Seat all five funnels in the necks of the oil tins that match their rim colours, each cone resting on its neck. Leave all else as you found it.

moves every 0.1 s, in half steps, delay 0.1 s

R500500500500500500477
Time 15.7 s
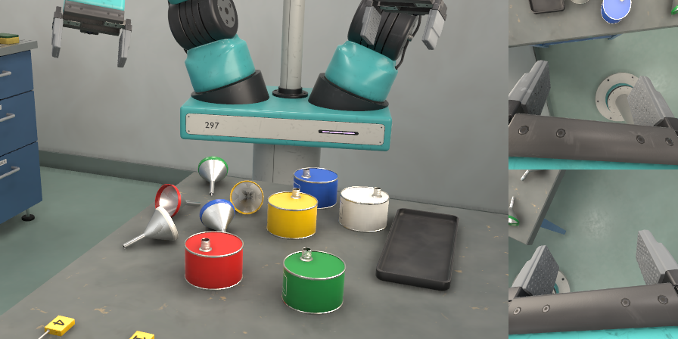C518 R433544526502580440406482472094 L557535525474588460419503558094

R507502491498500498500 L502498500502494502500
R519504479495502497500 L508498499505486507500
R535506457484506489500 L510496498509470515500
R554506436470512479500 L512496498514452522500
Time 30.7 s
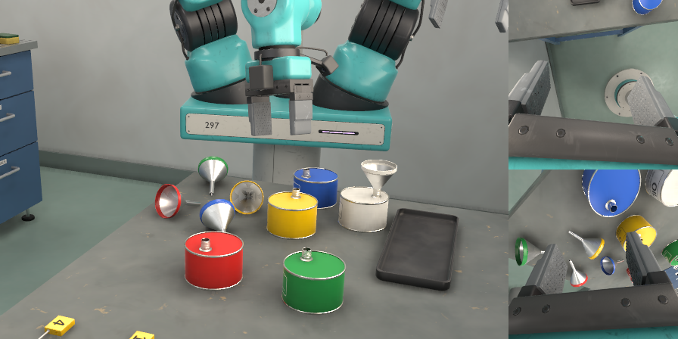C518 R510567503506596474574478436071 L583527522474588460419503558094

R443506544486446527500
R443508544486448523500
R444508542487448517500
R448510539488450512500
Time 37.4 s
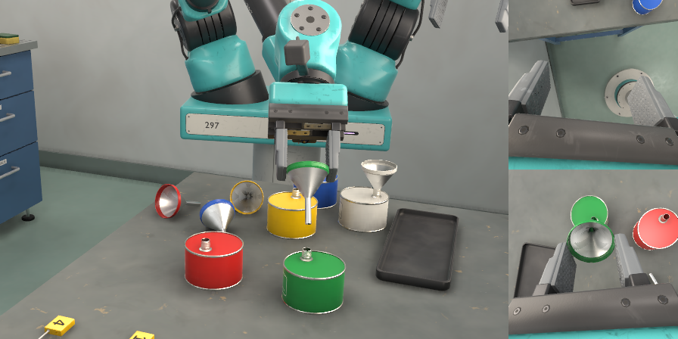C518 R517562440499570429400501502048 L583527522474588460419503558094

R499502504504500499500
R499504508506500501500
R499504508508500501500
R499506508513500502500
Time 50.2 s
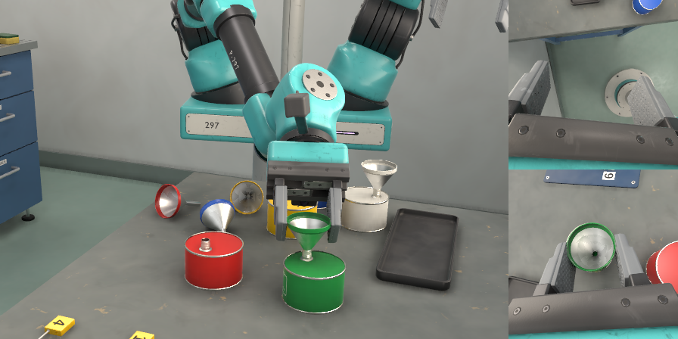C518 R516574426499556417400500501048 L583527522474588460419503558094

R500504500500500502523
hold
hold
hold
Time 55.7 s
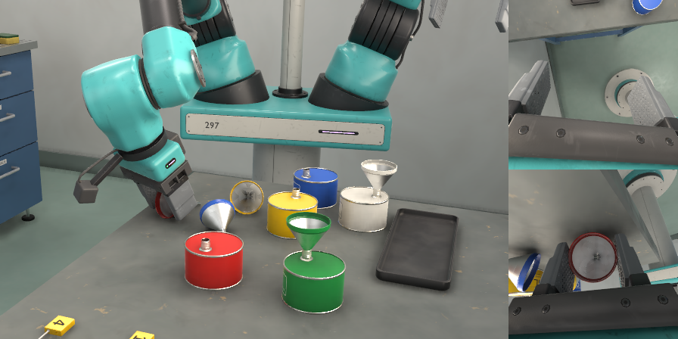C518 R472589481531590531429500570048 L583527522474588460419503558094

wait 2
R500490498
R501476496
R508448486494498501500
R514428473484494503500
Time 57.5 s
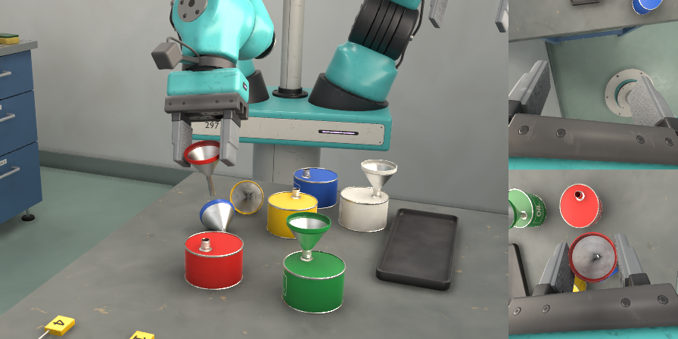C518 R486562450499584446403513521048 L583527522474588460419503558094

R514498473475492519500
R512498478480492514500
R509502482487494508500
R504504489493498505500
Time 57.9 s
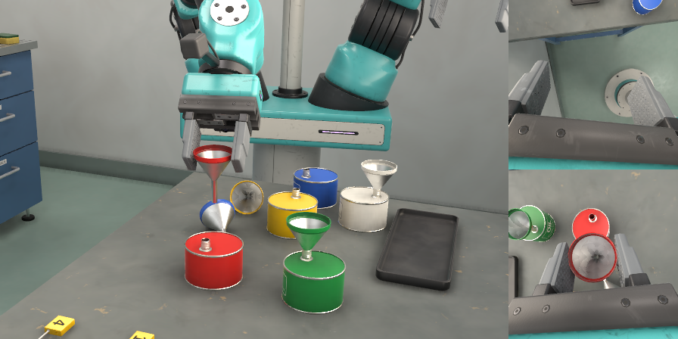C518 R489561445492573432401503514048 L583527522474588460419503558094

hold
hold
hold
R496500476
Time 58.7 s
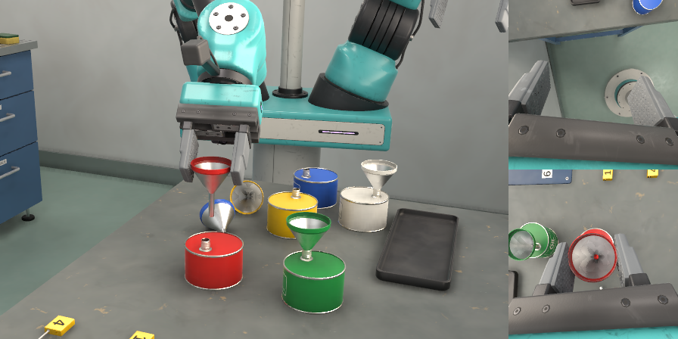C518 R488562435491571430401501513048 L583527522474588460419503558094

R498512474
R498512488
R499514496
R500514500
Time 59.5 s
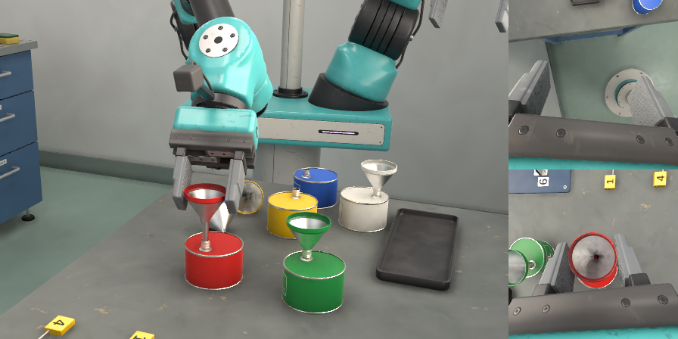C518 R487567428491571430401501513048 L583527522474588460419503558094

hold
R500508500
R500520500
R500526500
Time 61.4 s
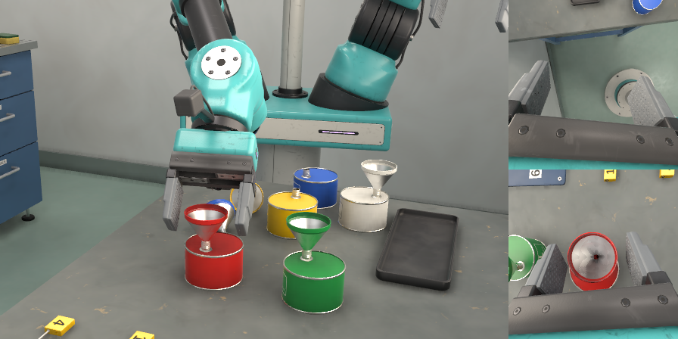C518 R487574428491571430401501513071 L583527522474588460419503558094

R501462520508500499500
R503462530514498500500
R504474538524498498500
R510484545530496497500
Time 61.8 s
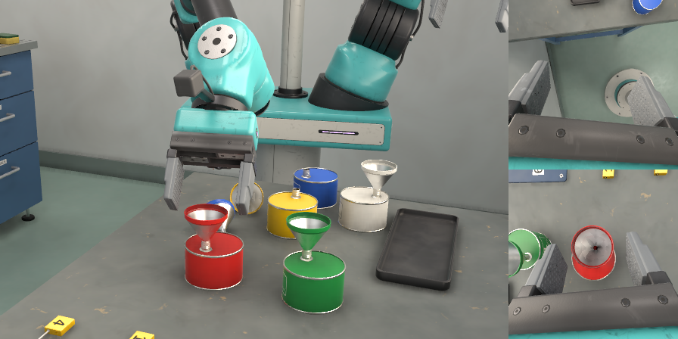C518 R487568432492575434401501513071 L583527522474588460419503558094

R511492551536496496500
R514496558541496493500
R518500580553492491500
R522504602563490489500
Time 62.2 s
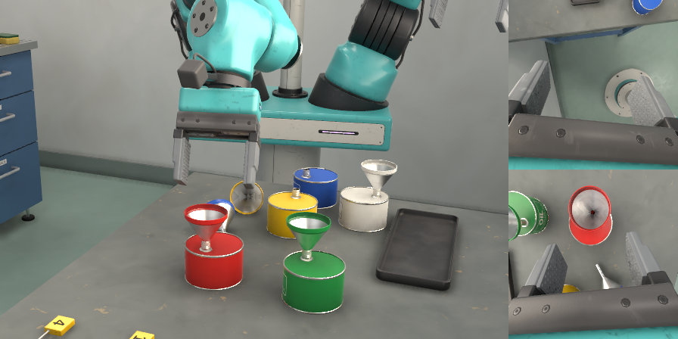C518 R489566443497589455401502510071 L583527522474588460419503558094

R523508610569490488500
R521510610571490488500
R522516606571488486500
R521522596567490487500
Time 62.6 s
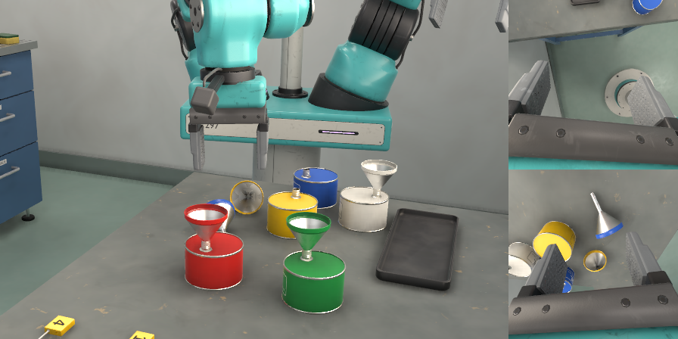C518 R494567466507600501400507504071 L583527522474588460419503558094

R514530571547494490500
R508530545527496493500
R504518522
R501508506
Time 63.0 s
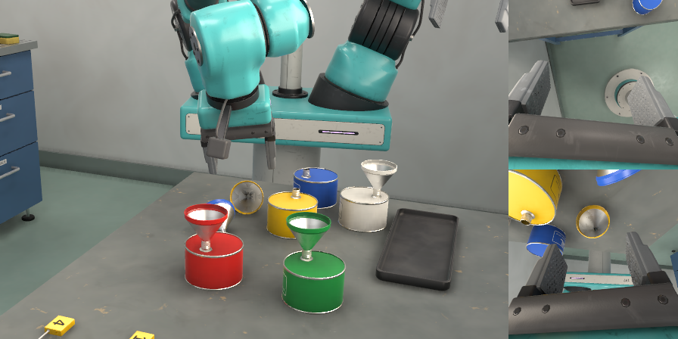C518 R497573481513593535401513502071 L583527522474588460419503558094

hold
hold
R501512506500500502492
R502526512
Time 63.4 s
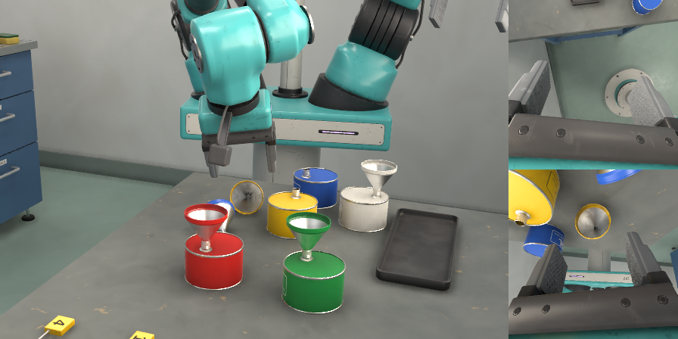C518 R497574482513592537401514502071 L583527522474588460419503558094

R505542515500500500500
R505550519
R507548519
R505536515
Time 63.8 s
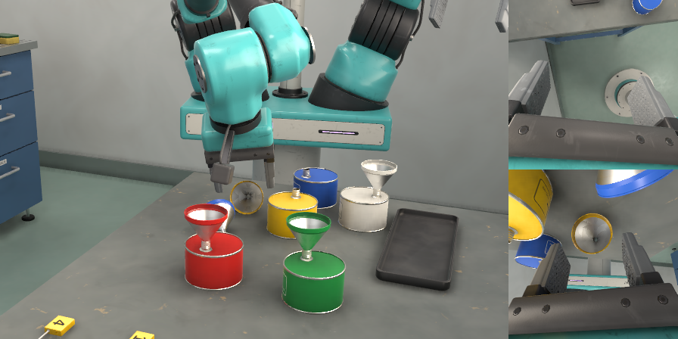C518 R498582485513592537401513502063 L583527522474588460419503558094

R504524510
R503514506
R500508502
R500502500
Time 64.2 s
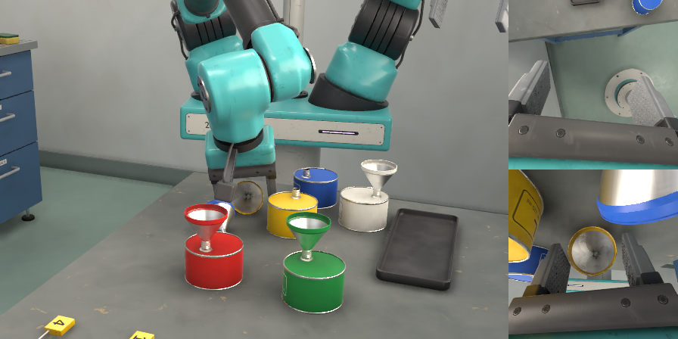C518 R499588488513592537401513502063 L583527522474588460419503558094

hold
R500500500500500500480
R500500500
hold
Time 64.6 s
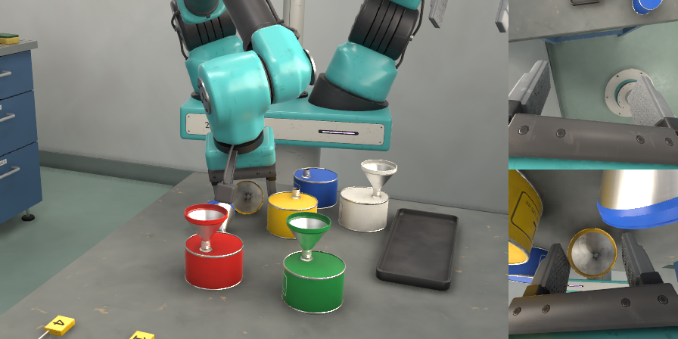C518 R499589488513592537401513502059 L583527522474588460419503558094

hold
hold
hold
R500500500500500500490
hold
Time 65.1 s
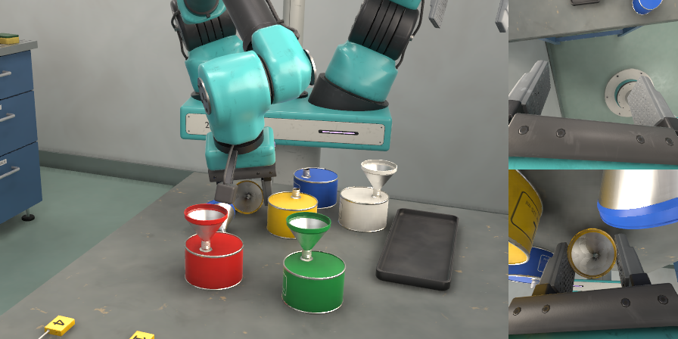C518 R499589488513592537401513502049 L583527522474588460419503558094

hold
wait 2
R500490500
R502476502498500500500
R509456503487502504500
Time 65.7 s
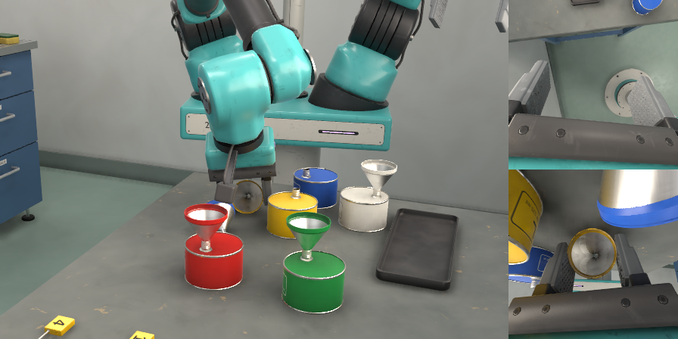C518 R499588488513592537401513502049 L583527522474588460419503558094

R517444503473504507500
R520448501455508512500
R520464501442510516500
R520472501442510514500
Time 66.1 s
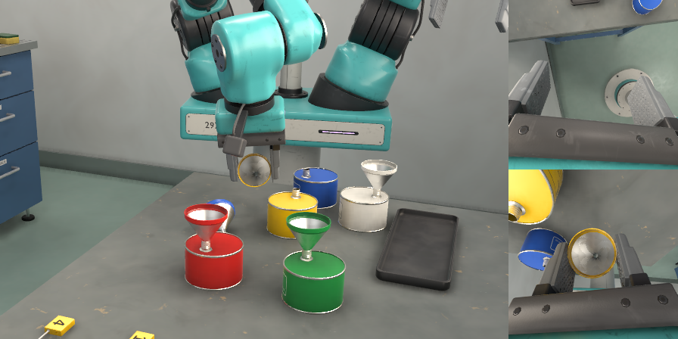C518 R502578488509598517400508503049 L583527522474588460419503558094

R520476501449508511500
R518480501457506509500
R516484501465506506500
R514488502468506505500
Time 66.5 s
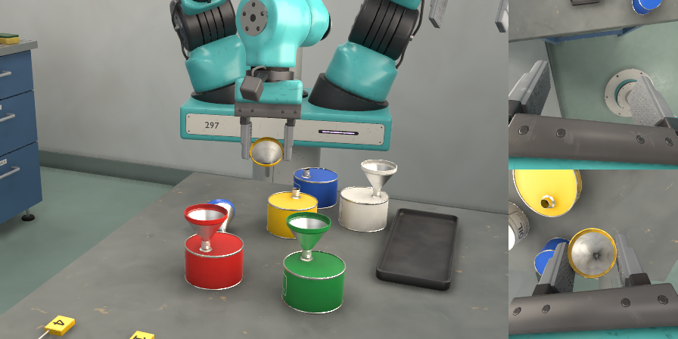C518 R506572489499598479400501508049 L583527522474588460419503559094

R513488502470504505500
R514488502470504503500
R514488500470504503500
R514488500468504505500
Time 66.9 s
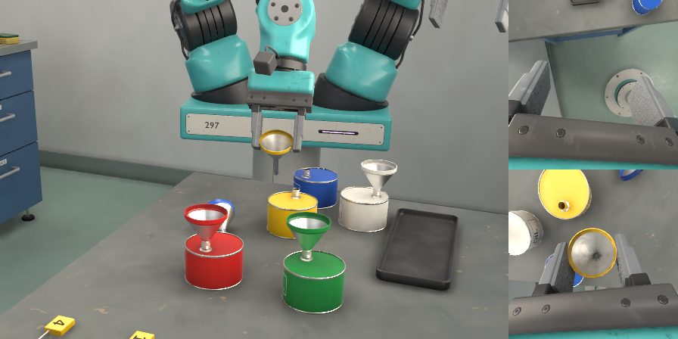C518 R510569489495591458401499512049 L583527522474588460419503558094

R514486502466504506500
R521482504460506505500
R525478506456506504500
R532476509470502503500
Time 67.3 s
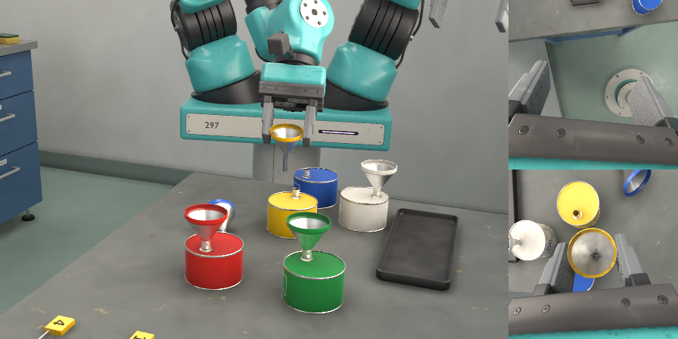C518 R514566490489577437401499516049 L583527522474588460419503558094

R530478511486500502500
R519488507
hold
R500500500
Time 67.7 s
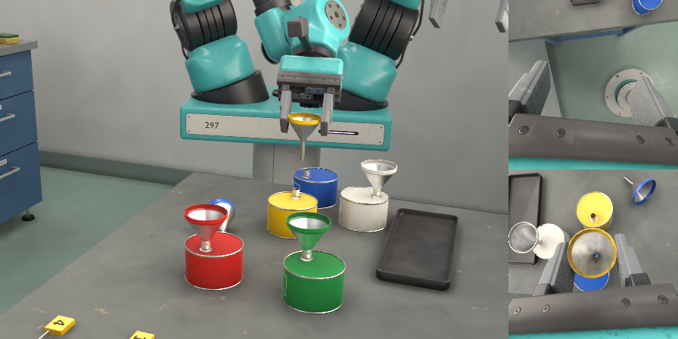C518 R519561492487567427401500517049 L583527522474588460419503558094

hold
R499500496
R497500480
R494502463
R491504447
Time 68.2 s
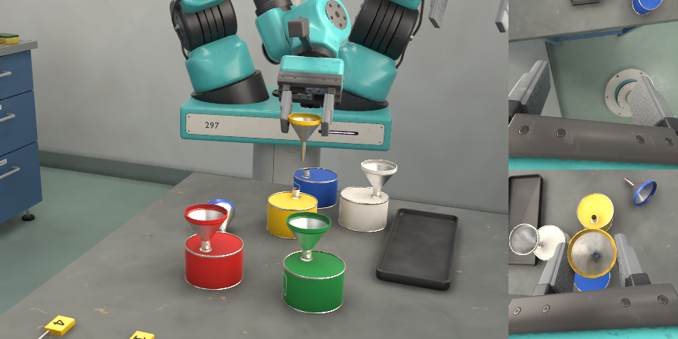C518 R519562491487567427401499517049 L583527522474588460419503558094

R488506439498500498500
R488510443
R492510455
R495510470
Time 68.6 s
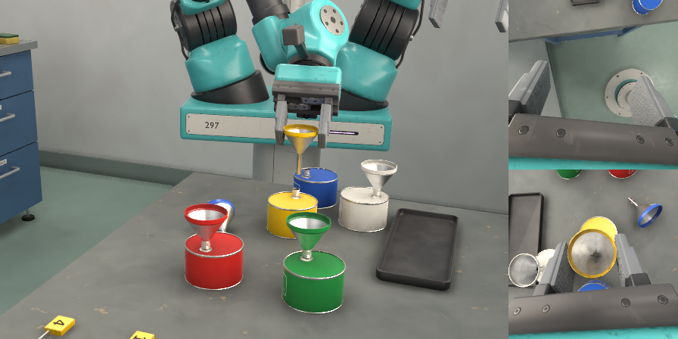C518 R517563478487566426401500517049 L583527522474588460419503558094

R497510482
R499512494
R500514498
R500514500
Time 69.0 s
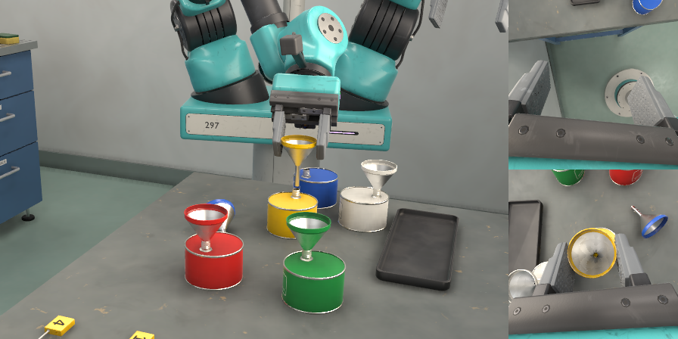C518 R516565474487566426401500517049 L583527522474588460419503558094

R500512500
R500506500
hold
hold
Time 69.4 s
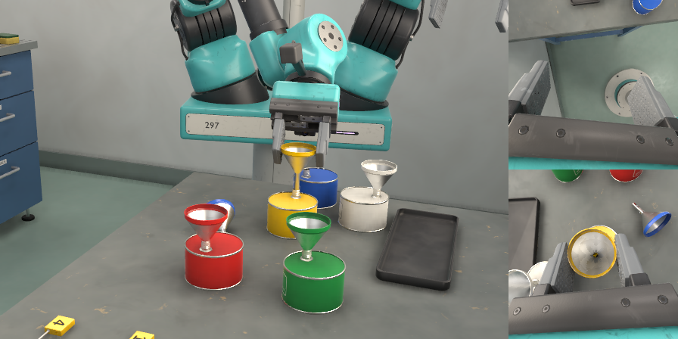C518 R516568474487566426401500517049 L583527522474588460419503558094

R500510500
R500520500
R500526500
R500524500
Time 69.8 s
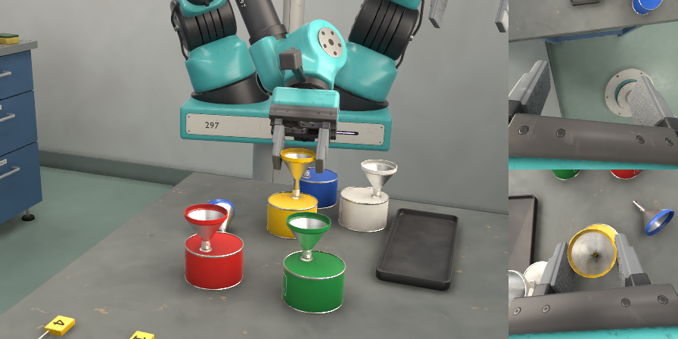C518 R516571474487566426401500517049 L583527522474588460419503558094

R500520500
R500514500
hold
hold
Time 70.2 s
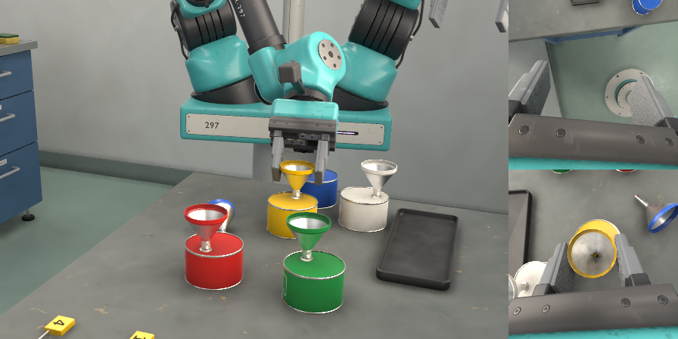C518 R516574474487566426401500517049 L583527522474588460419503558094

R500502500500500500522
hold
hold
hold
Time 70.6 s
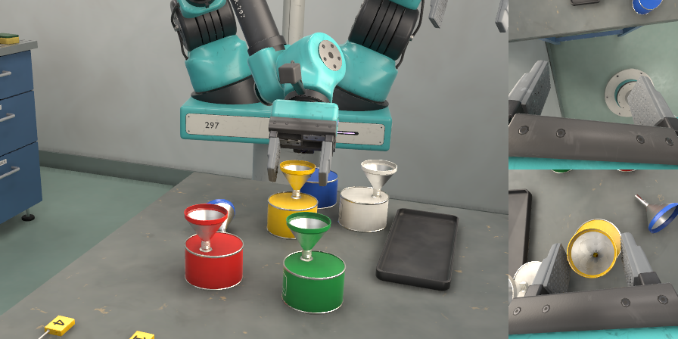C518 R516575474487566426401500517065 L583527522474588460419503558094

hold
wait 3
R499482506501504496500
R498466511502512487500
R492462510501524471500
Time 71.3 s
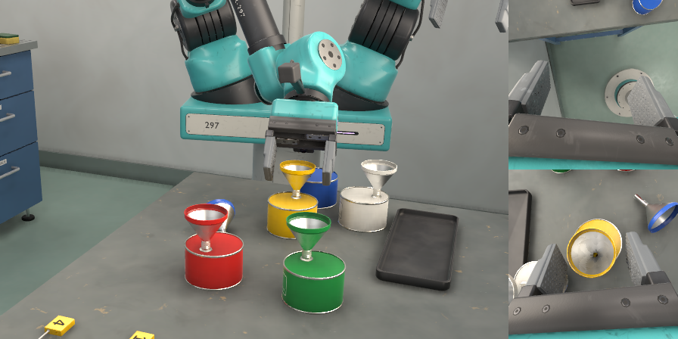C518 R516573474487566426402501518071 L583527522474588460419503558094

R485472507503536457500
R479482506503542449500
R478488504505546446500
R474492500505548448500
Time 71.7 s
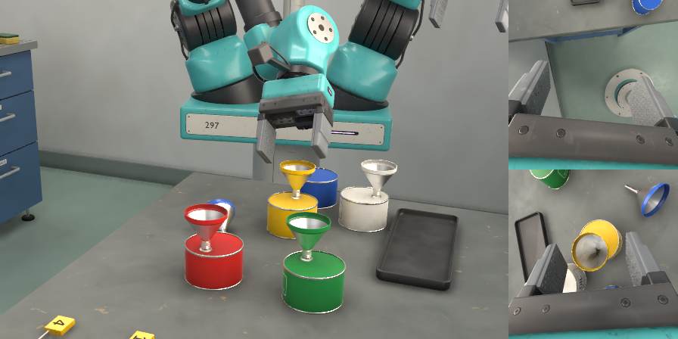C518 R513567476490571431414528541071 L583527522474588460419503558094

R474496500506548450500
R471500499506548452500
R471500499508550452500
R471502499508552454500
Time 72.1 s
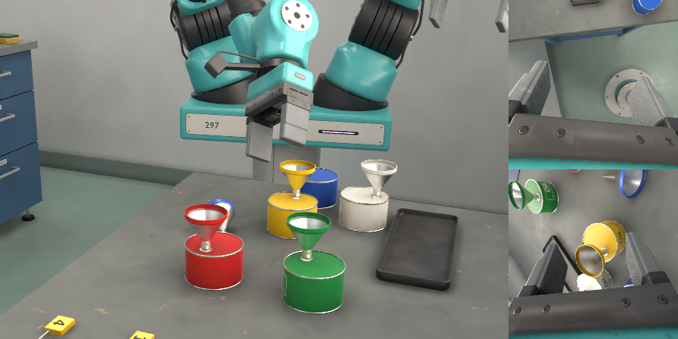C518 R507566476495577437451553569071 L583527522474588460419503558094

R471504499511552456500
R469506499511554456500
R469506499511554458500
R471506497511554459500
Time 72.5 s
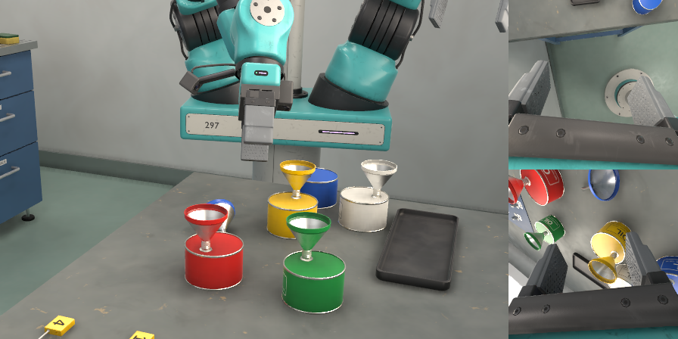C518 R501566476499583444502556583071 L583527522474588460419503558094

R473506497512556461500
R473508498514556463500
R473510498514556463500
R475510496514558465500
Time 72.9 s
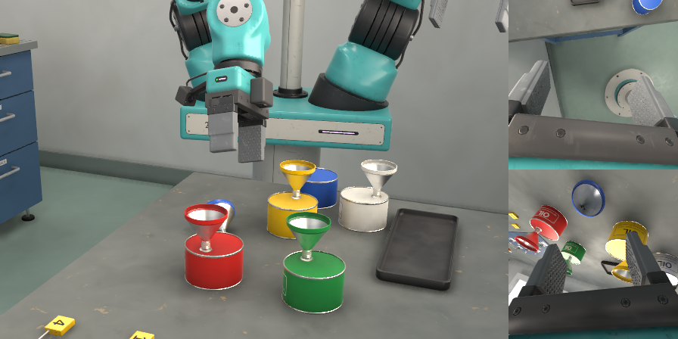C518 R495568475504588452552539576071 L583527522474588460419503558094

R477512498517558467500
R481516497517558469500
R483520495515554471500
R488524492513540480500
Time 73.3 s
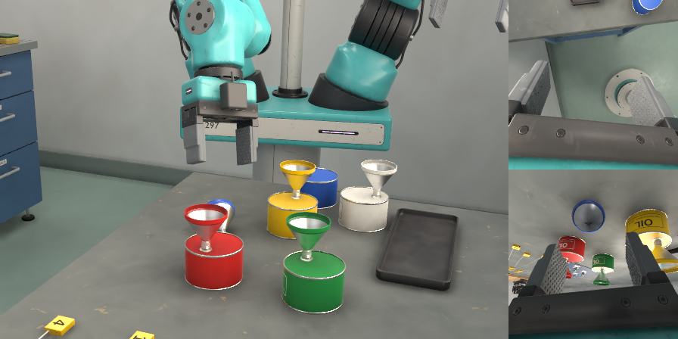C518 R490571474508591460587513547071 L583527522474588460419503558094

R492524489508524488500
R497518492503512495500
R500506498
R502500500500500500500
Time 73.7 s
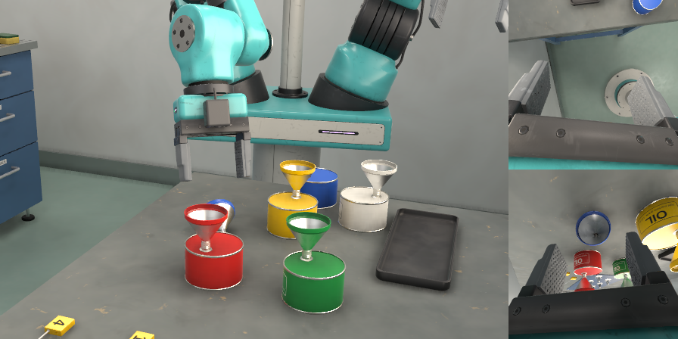C518 R488575472510593464596500528071 L583527522474588460419503558094

hold
hold
R501510494
R504522485
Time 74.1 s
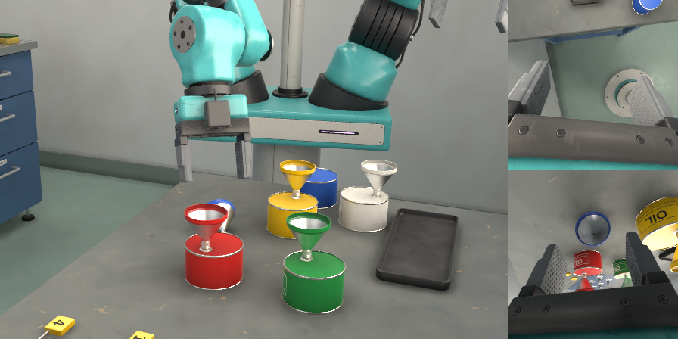C518 R488575472510593464596500528071 L583527522474588460419503558094

R505540481
R506548479
R505546481
R504536485
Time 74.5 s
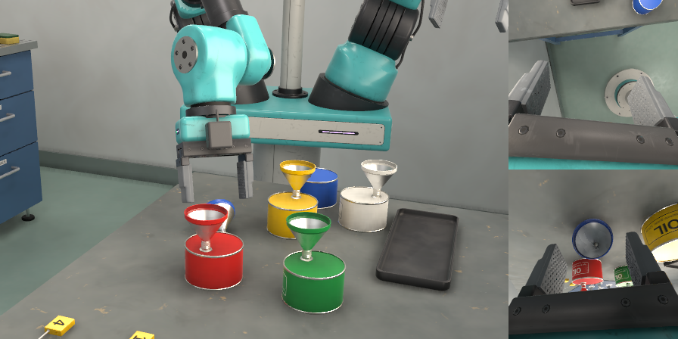C518 R489583468510593464596500528071 L583527522474588460419503558094

R502524489
R501514494
R500508498
hold
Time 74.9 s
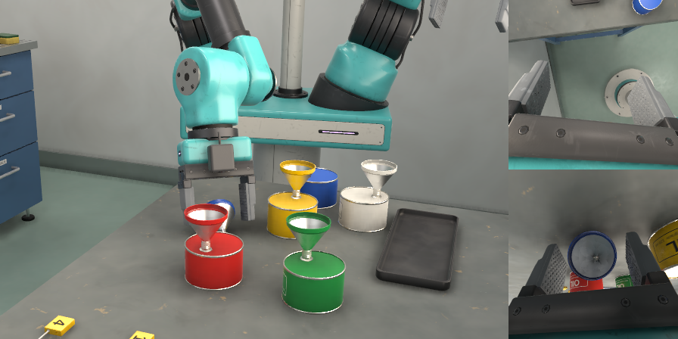C518 R490589466510593464596500528071 L583527522474588460419503558094

hold
R500500500500500500472
hold
hold
hold
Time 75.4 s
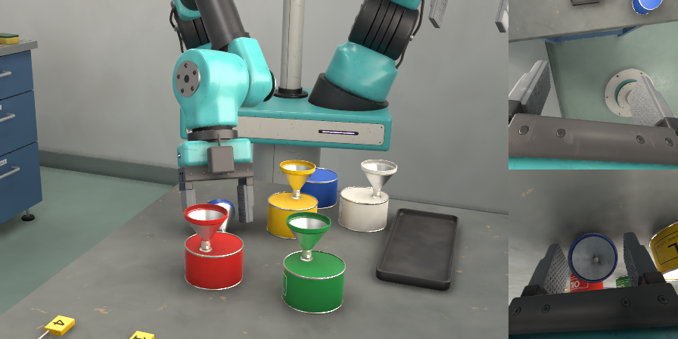C518 R490589466510593464596500528062 L583527522474588460419503558094

hold
hold
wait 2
R500500500500500500490
hold
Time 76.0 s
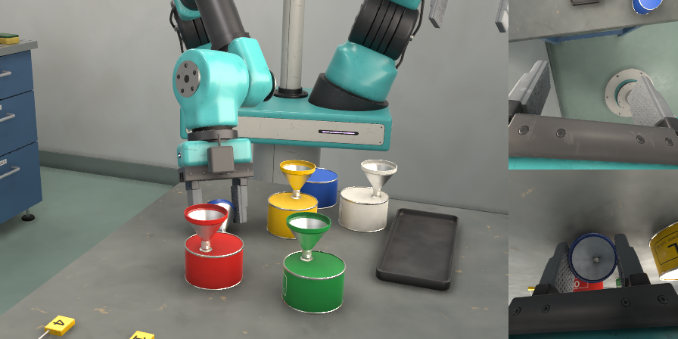C518 R490589466510593464596500528048 L583527522474588460419503558094

hold
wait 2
R502490500
R502476502500498500500
R506450509497486505500
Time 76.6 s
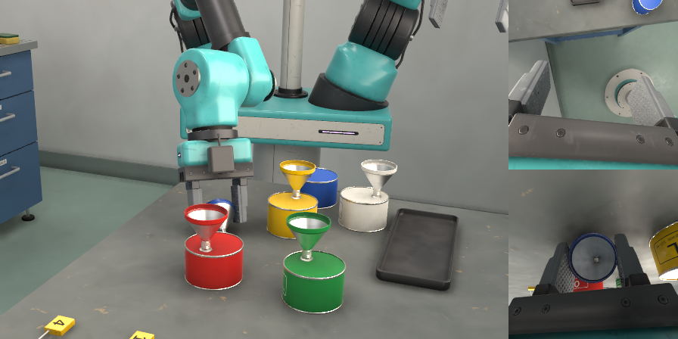C518 R490589466510593464596500528048 L583527522474588460419503558094

R511432514492474514500
R516426520488458522500
R518434523484446527500
R519442527483442531500
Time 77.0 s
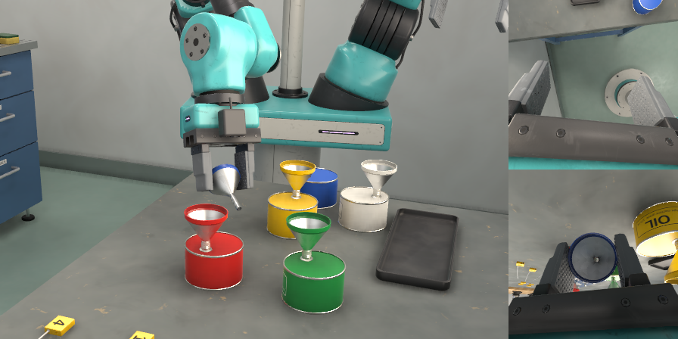C518 R492576469509592461588511546048 L583527522474588460419503558094

R521448529483442533500
R524452530483442533500
R524458532486444535500
R526462536486444537500
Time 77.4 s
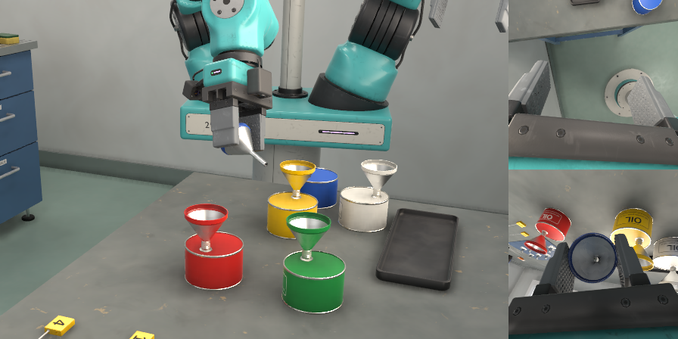C518 R497564475505588452554538575048 L583527522474588460419503558094

R529462540486444537500
R529468542486444539500
R532474543487446541500
R532480543487448543500
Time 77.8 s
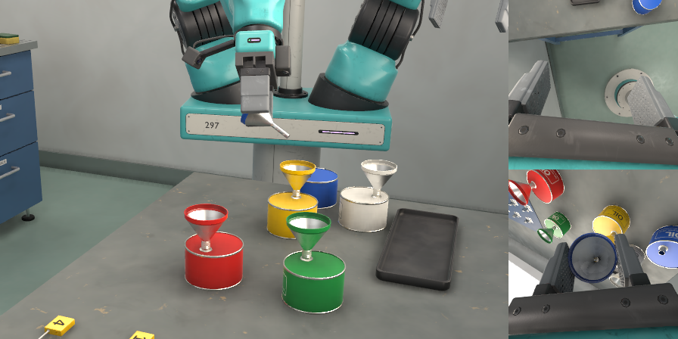C518 R503556484502583444505556583048 L583527522474588460419503558094

R534484545489448544500
R534490547490448546500
R532496545490452546500
R532502545490452548500
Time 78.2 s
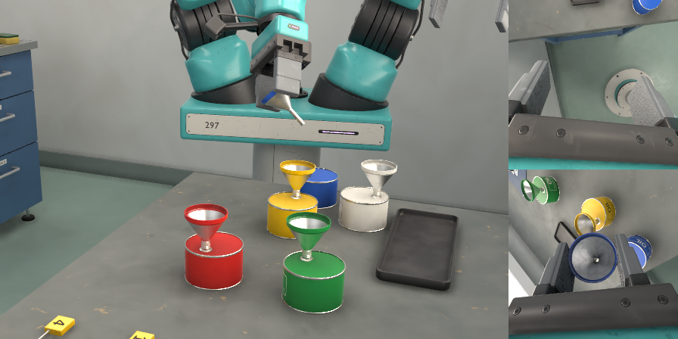C518 R510552494498577437455556569048 L583527522474588460419503558094

R531506541492452548500
R531512541492452550500
R529518540493454552500
R527526538492458550500
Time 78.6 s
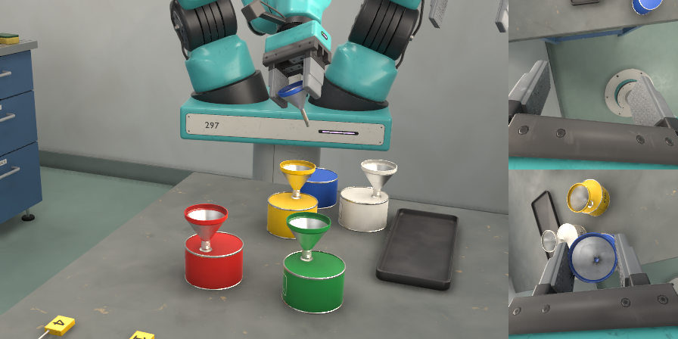C518 R517553504495571430416535541048 L583527522474588460419503558094

R526530536494462548500
R521530529496472535500
R516526522497484521500
R508514511
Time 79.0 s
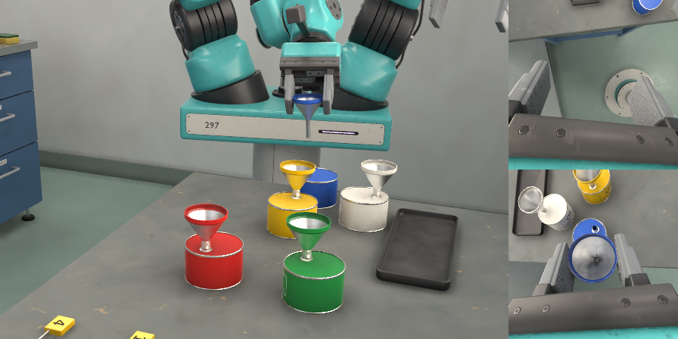C518 R522559512492565424401504514048 L583527522474588460419503558094

R501506504500498502500
R498502500
hold
R499500494
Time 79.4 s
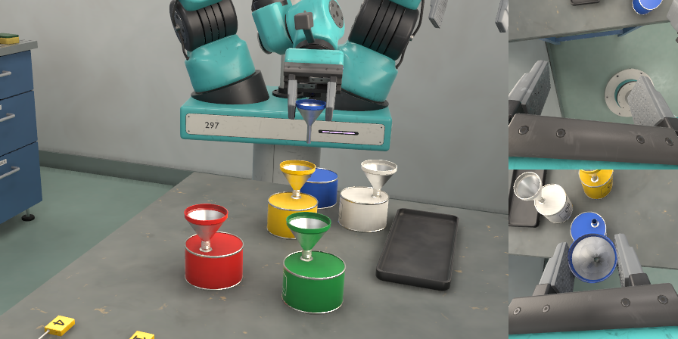C518 R523561513492564424401500511048 L583527522474588460419503558094

R497502470
R495504446
R492508430
R490512431
